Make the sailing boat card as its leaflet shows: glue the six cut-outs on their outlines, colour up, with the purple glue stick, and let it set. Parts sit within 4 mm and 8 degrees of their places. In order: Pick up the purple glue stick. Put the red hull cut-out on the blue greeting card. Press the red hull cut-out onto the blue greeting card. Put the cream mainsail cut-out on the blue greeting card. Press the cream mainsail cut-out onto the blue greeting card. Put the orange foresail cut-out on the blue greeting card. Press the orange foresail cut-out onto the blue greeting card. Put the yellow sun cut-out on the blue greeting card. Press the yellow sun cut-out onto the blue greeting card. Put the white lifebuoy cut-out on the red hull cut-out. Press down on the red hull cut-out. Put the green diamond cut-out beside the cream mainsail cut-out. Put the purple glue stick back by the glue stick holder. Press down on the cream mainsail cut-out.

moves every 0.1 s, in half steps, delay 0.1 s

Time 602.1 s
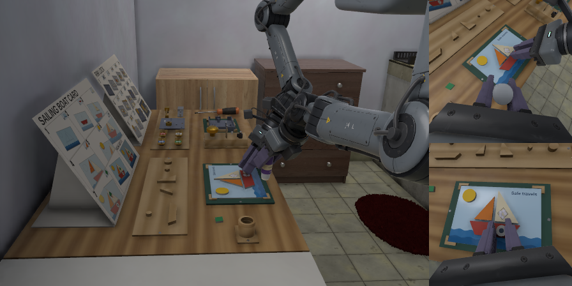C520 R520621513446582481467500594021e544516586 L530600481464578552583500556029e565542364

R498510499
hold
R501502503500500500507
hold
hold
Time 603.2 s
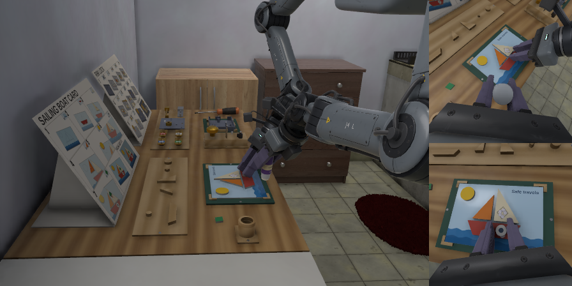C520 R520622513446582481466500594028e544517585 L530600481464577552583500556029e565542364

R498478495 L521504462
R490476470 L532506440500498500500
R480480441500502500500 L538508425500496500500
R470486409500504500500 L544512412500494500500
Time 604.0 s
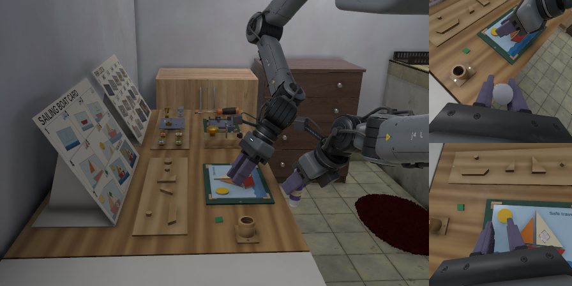C520 R508617478445582483470500596028e535528568 L546605450461578550578500562029e578529341

R462510387500504500500 L515512470
R466514403 L509508487
R472518421500502500500
R482520446
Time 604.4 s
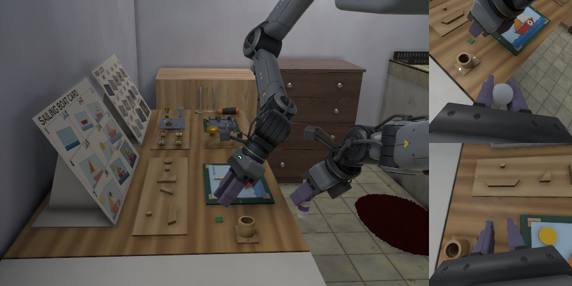C520 R501620458445582485473500596028e534537550 L547606447461578550578500563029e580526339

R490518466 L500500500
R496512487
hold
R500498500
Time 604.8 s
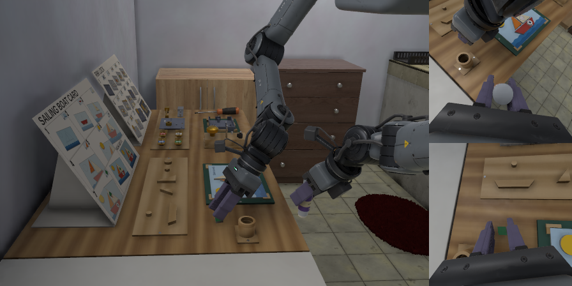C520 R500622455445582485473500596028e534539545 L547606447461578550578499562029e580526339

hold
hold
hold
R500504500
R500508500
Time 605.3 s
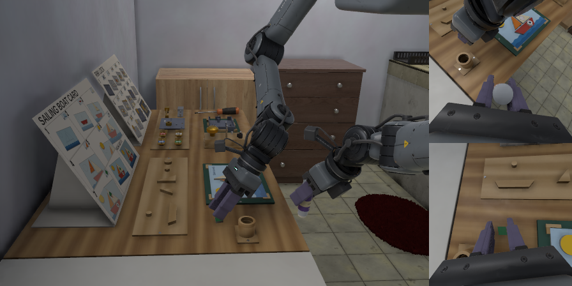C520 R500622455445582484472500596028e534539545 L547606447461578550578499562029e580526339

R500510500
R499512502
R499512502
R500508500
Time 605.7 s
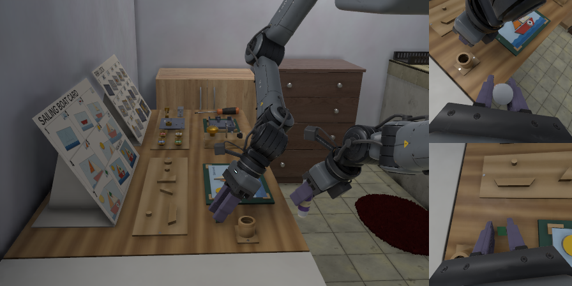C520 R500625455445582484472500596028e535540544 L547606447461578550578500563029e580526339

R500504500
R500502500
R500500500500500500497
hold
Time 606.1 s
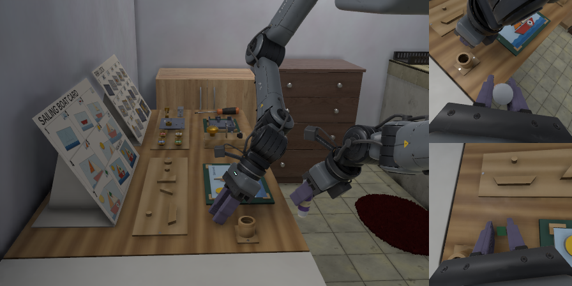C520 R500625455445582484472500596028e535540544 L547606447461578550578499562029e580526339

hold
hold
R500500500500500500497
hold
R500500500500500500497
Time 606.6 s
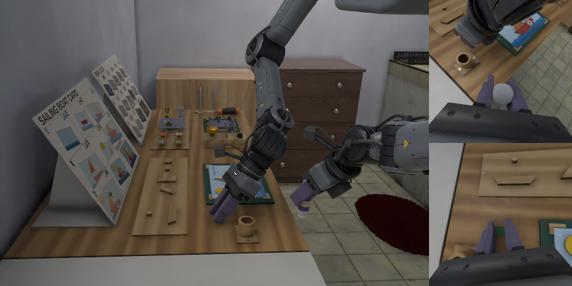C520 R500625455445582484472500596022e535540544 L547606447461578550578499562029e580526339

hold
R500500500500500500497
hold
hold
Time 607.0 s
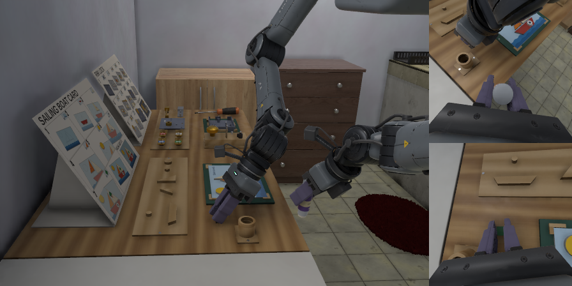C520 R500625455445582484472500596018e535540544 L547606447461578550578499562029e580526339

hold
R500490500
R500478504500502500500
R502468528500510500500
R508462555500520500500
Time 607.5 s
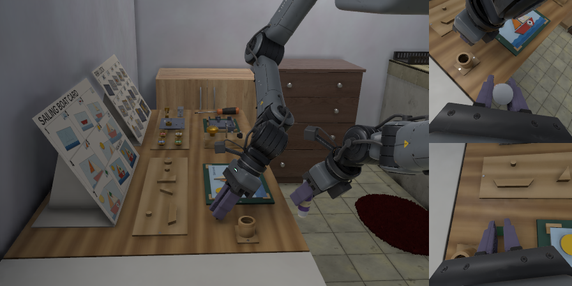C520 R500621458444582486476500597018e534538547 L547606447461578550578500562029e580526339

R514466588500536500500
R518474607500550500500
R519484614500558500500
R520492617500560500500
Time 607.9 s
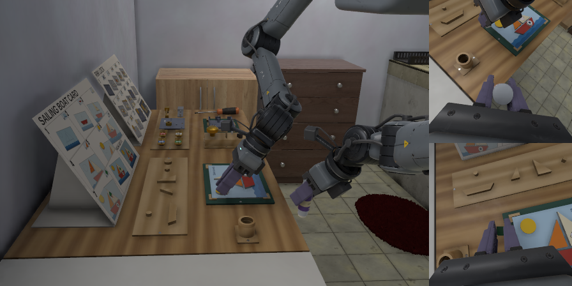C520 R504615480443582505510501600018e531533555 L547606447461577550578499562029e580526339

R522500618503560499500
R522506618503560499500
R521512602502550501500
R518518585502538501500
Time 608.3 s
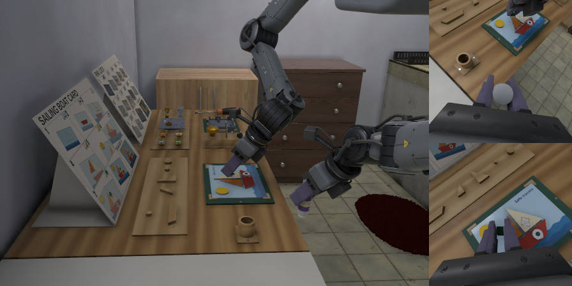C520 R509616506451582530553500585018e532530562 L547606447461578550578499562029e580526339

R513520563500524500500
R507518539500512500500
R504512520
L498500499499498502500
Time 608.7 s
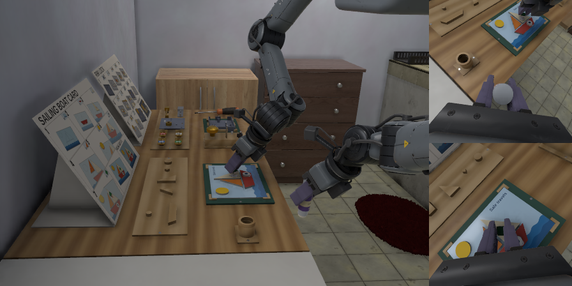C520 R511619514454582534560500580018e538531567 L547606447461577549578500563029e580526339

hold
L502500501500500500500
hold
R499506497
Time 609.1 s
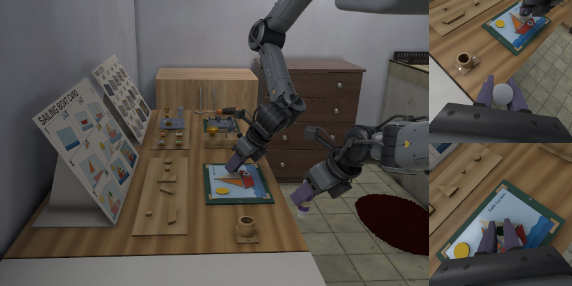C520 R511619514454582534560500580018e538531567 L547606447460577549578500563029e581527339

R501512498
R503514499
R500510500500498500500
hold
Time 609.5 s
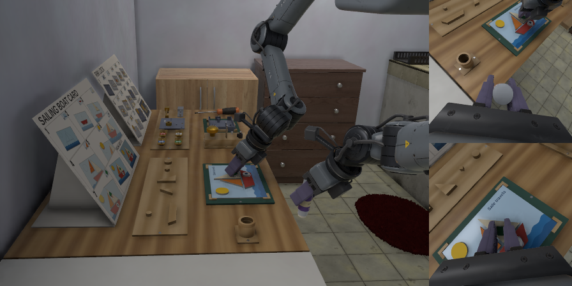C520 R511622514454582534559500581018e540532566 L547606447460577549578500563029e581527339

R499502502500500500507
hold
hold
hold
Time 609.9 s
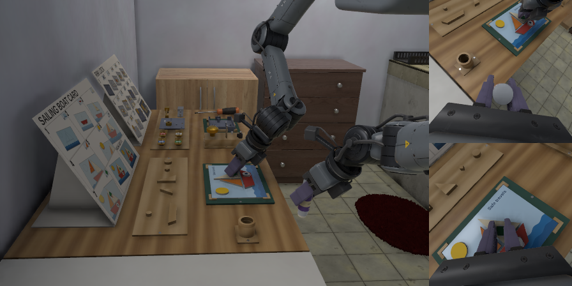C520 R511622514454582534559500581025e540532566 L547606447460577549578500563029e581527339

hold
hold
R501490498 L486488497500498500500
R500476500500500500535 L469476496502492501500
R498460504500498500500 L448474492502484501500
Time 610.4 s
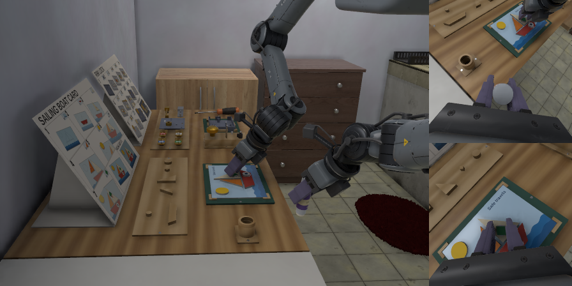C520 R511620514454582534559500581025e538531567 L544603446459577548576500565029e580526339

R501446512500494500500e452462512 L431478490502476501500
R501432525501486498500 L416488489503472504500
R503426539499476497500 L410500488502470505500
R503436553497464496500 L419510491503472504500
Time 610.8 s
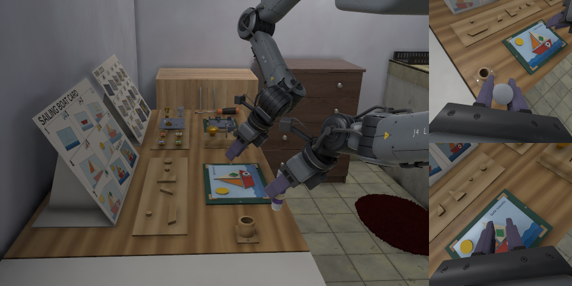C520 R512605519451583528550500587030e528517574 L526601444448575540561500579029e577528341

R507456557498456495500 L438518494503478504500
R510480552500458496500 L461522494501488503500
R509498545499466497500e579448575 L478520496500494500500
R504510533499478497500e561466548 L489512495
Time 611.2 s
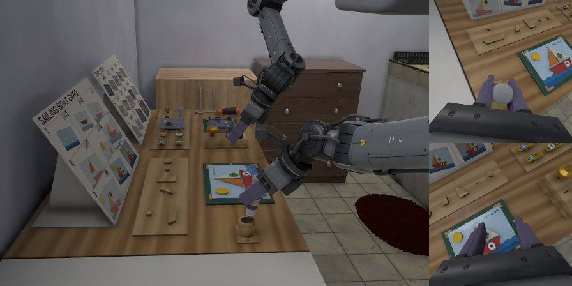C520 R513600530448584512522499598060e542503593 L516605443443574535552500585029e574532345

R504516522499488497500e535482524
R502510510
hold
hold
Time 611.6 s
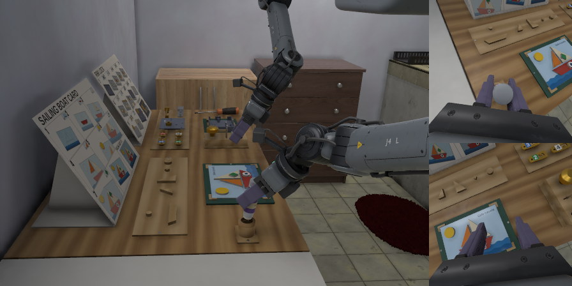C520 R514602533448585509516500599060e547500597 L516606443443574535552500586029e574532345

hold
L500500500
L497504501
L497508501
L500510500
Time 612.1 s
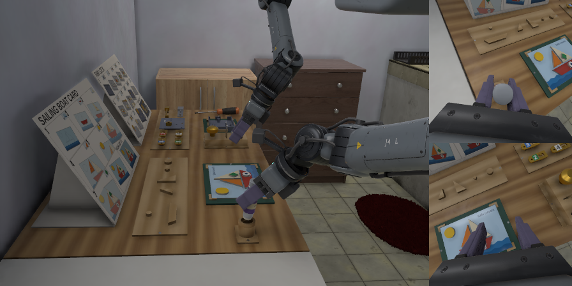C520 R514602533448585509517500599060e547500597 L516607443443574535552500585029e574532346

L500512500
L500512500
L500510500
L498510499
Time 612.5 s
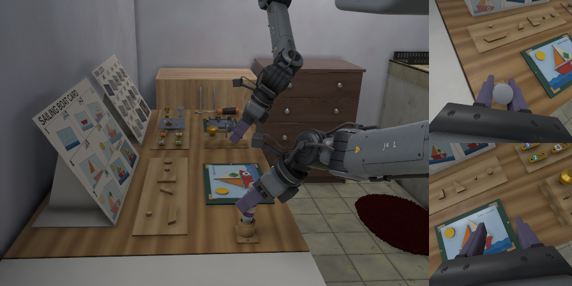C520 R514602533448585509517500599060e547500597 L516609443443574535552500585029e574533346

L496508500
L494506504
L496506504
L497506501
